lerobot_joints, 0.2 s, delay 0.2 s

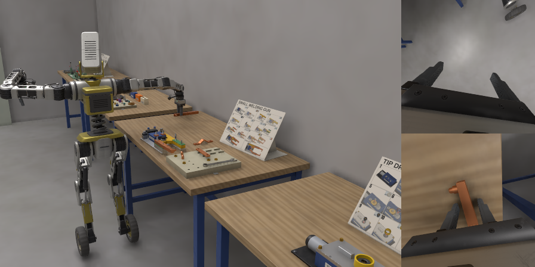R joints 67 90 -92 48 -73 71 -134, 250 -729 869, 0 0 -100, 100 -2 0, 43. L joints 101 78 -86 100 -80 90 -105, 434 382 1059, 19 -17 -97, -76 60 -26, 110. Torso joints 417. Base. Camera -2521 578 1664, 84 -45 -30, -48 -88 0
{"right_j1.pos": 67.0, "right_j2.pos": 90.0, "right_j3.pos": -92.1, "right_j4.pos": 47.9, "right_j5.pos": -72.6, "right_j6.pos": 71.4, "right_j7.pos": -133.8, "right_grip.pos": 39, "left_j1.pos": 101.0, "left_j2.pos": 77.9, "left_j3.pos": -85.8, "left_j4.pos": 100.2, "left_j5.pos": -80.0, "left_j6.pos": 90.2, "left_j7.pos": -104.8, "left_grip.pos": 100, "t1.pos": 417.4, "forward.pos": 0.0, "left.pos": 0.0, "turn_left.pos": 0.0}

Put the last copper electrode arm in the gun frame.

{"right_j1.pos": 66.4, "right_j2.pos": 89.5, "right_j3.pos": -92.5, "right_j4.pos": 47.2, "right_j5.pos": -71.8, "right_j6.pos": 70.9, "right_j7.pos": -134.3, "right_grip.pos": 3, "left_j1.pos": 101.0, "left_j2.pos": 77.9, "left_j3.pos": -85.8, "left_j4.pos": 100.2, "left_j5.pos": -80.0, "left_j6.pos": 90.2, "left_j7.pos": -104.8, "left_grip.pos": 100, "t1.pos": 417.4, "forward.pos": 0.0, "left.pos": 0.0, "turn_left.pos": 0.0}
